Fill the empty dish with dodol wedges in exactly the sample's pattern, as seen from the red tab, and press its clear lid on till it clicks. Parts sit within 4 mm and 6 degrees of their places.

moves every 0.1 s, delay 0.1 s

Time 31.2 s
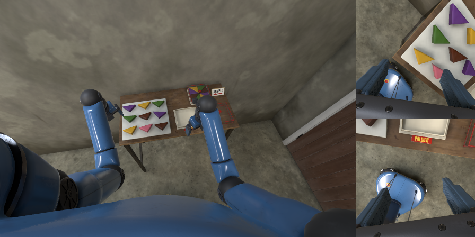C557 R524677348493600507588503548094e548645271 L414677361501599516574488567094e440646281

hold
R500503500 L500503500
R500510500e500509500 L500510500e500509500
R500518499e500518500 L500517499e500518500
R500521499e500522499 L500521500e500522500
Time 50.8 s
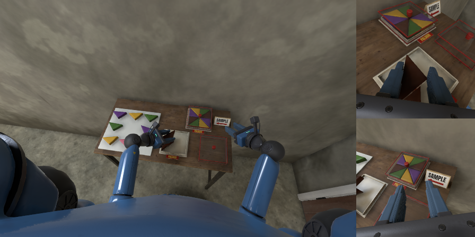C557 R564665345465558574590500543038e552650232 L494693346569558543553500415043e448650241

L521504494501495500500
L512504496500497500500
L505503498
hold
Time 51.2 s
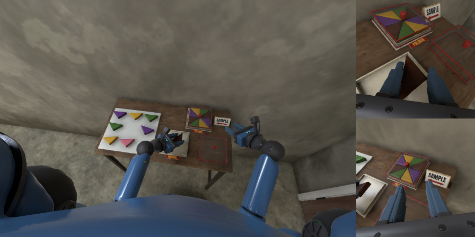C557 R564665345465558574590500543038e552650231 L504695343565558549560500420043e445649238

hold
hold
L510503509500500499500
L519506517
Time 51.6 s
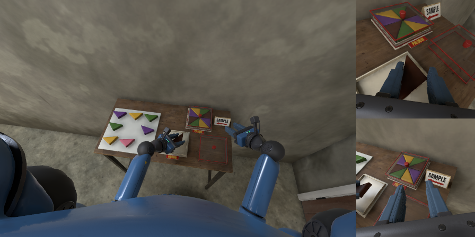C557 R564665345465558574590500543038e552650231 L505695343565558549560500420043e445649238

L516505514
L508504507
L503507503
L500511500
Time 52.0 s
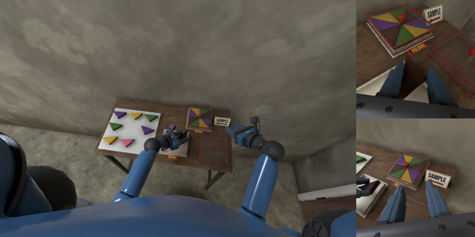C557 R564665345465558574591500543038e552650231 L510698348566557549560500420043e446650245

L499513499
L500513500
L501509500
L502505499500500500513
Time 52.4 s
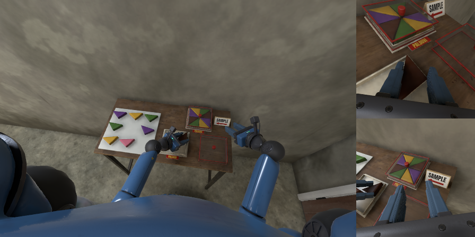C557 R564665345465558574590500543038e552650232 L511704349566557549560500420043e447651247

L501502499
hold
hold
hold
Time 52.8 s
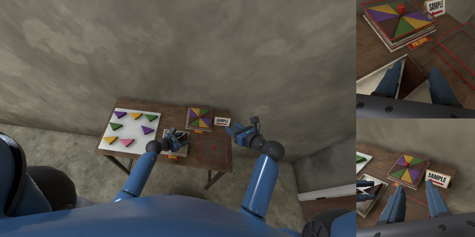C557 R564665345465558574590500543038e552650231 L511704349566557549560500420056e447651247

hold
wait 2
L500491500
L498483500501498499500
L488480499503492494500
